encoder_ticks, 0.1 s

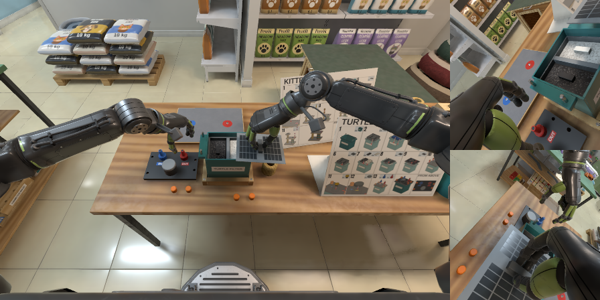R joints 79 43 -84 93 109 -61 -48, 474 -109 225, 0 0 -100, 0 100 0, 11, tips 15 33 125, 23 59 125, 6 58 126, -10 41 59, -22 40 54. L joints 67 48 -78 107 53 -56 34, 516 144 190, 2 -1 -100, -87 49 -2, 67, tips 15 -6 124, 23 -88 126, 7 -88 126, -10 -40 66, -21 -39 60. Torso joints 470. Base. Head 0 52. Camera 99 0 681, 61 0 -79, 0 -100 0
2945,2541,1088,3104,3283,1350,1499,11,15,33,125,23,59,125,6,58,126,-10,41,59,-22,40,54,2808,2600,1165,3264,2655,1410,2437,67,15,-6,124,23,-88,126,7,-88,126,-10,-40,66,-21,-39,60,470,0,0,2048,2048,2640

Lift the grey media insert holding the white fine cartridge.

2921,2627,1102,3165,3292,1342,1469,0,15,39,123,24,58,125,6,53,124,-11,42,58,-21,40,53,2830,2567,1157,3225,2742,1437,2302,67,15,-6,125,24,-88,125,7,-88,125,-10,-40,66,-21,-39,60,470,0,0,2048,2048,2640
